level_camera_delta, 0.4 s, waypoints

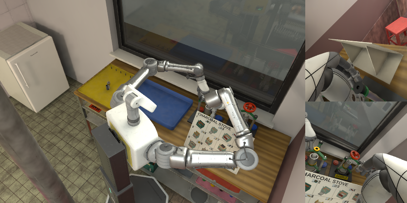R 383 1152 956, 0 100 0, 81 0 58, 104, tips 9 -10 133, 25 112 135, 6 113 135, -11 113 131. L 353 1368 1280, 1 100 0, -46 0 89, 22, tips 15 -30 134, 26 -69 136, 7 -67 136, -11 -47 60. Base. Camera 2407, -1 74 67, 100 1 0

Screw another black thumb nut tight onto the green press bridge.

R500500499500500500500t500500500m500500500r500500500 L500501499500580501503t500502499i499499499m500496499r500500501 B500500500
